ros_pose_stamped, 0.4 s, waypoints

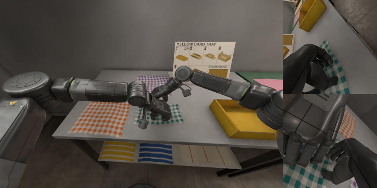R 536 -67 861, 0 0 -100, -6 100 0, 33, tips 15 23 124, 21 71 126, 4 71 125, -13 71 122, -27 73 109. L 448 -68 860, 21 2 -98, -6 100 1, 34, tips 15 -23 124, 21 -71 125, 4 -71 125, -13 -71 122, -27 -73 109. Base. Head 3 32. Camera 165 4 1274, 75 4 -66, 5 -100 -1
right_pose: {position: {x: 0.5356, y: -0.0674, z: 0.8608}, orientation: {x: -0.028, y: 1.000, z: 0.001, w: 0.000}}
right_gripper: {position: 0.0332}
right_thumb: {thumb_x: 0.0153, thumb_y: 0.0226, thumb_z: 0.1242}
right_index: {index_x: 0.0207, index_y: 0.0706, index_z: 0.1257}
right_middle: {middle_x: 0.0041, middle_y: 0.0710, middle_z: 0.1250}
right_ring: {ring_x: -0.0126, ring_y: 0.0713, ring_z: 0.1216}
right_little: {little_x: -0.0274, little_y: 0.0735, little_z: 0.1091}
left_pose: {position: {x: 0.4477, y: -0.0684, z: 0.8598}, orientation: {x: -0.030, y: 0.994, z: 0.006, w: 0.104}}
left_gripper: {position: 0.0335}
left_thumb: {thumb_x: 0.0151, thumb_y: -0.0226, thumb_z: 0.1242}
left_index: {index_x: 0.0212, index_y: -0.0713, index_z: 0.1253}
left_middle: {middle_x: 0.0038, middle_y: -0.0708, middle_z: 0.1250}
left_ring: {ring_x: -0.0125, ring_y: -0.0712, ring_z: 0.1218}
left_little: {little_x: -0.0274, little_y: -0.0731, little_z: 0.1090}
base: {forward: 0.0000, left: 0.0000, turn_left: 0.000}
head: {pan: 0.053, tilt: 0.559}

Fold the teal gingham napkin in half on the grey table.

right_pose: {position: {x: 0.5354, y: -0.0665, z: 0.8548}, orientation: {x: -0.028, y: 1.000, z: 0.001, w: 0.000}}
right_gripper: {position: 0.0329}
right_thumb: {thumb_x: 0.0154, thumb_y: 0.0225, thumb_z: 0.1243}
right_index: {index_x: 0.0207, index_y: 0.0699, index_z: 0.1249}
right_middle: {middle_x: 0.0042, middle_y: 0.0712, middle_z: 0.1251}
right_little: {little_x: -0.0274, little_y: 0.0739, little_z: 0.1091}
left_pose: {position: {x: 0.4493, y: -0.0684, z: 0.8529}, orientation: {x: -0.030, y: 0.994, z: 0.006, w: 0.103}}
left_gripper: {position: 0.0333}
left_thumb: {thumb_x: 0.0152, thumb_y: -0.0223, thumb_z: 0.1242}
left_index: {index_x: 0.0212, index_y: -0.0708, index_z: 0.1253}
left_ring: {ring_x: -0.0125, ring_y: -0.0713, ring_z: 0.1218}
left_little: {little_x: -0.0273, little_y: -0.0733, little_z: 0.1090}
base: {forward: -0.0001, left: 0.0000, turn_left: 0.000}
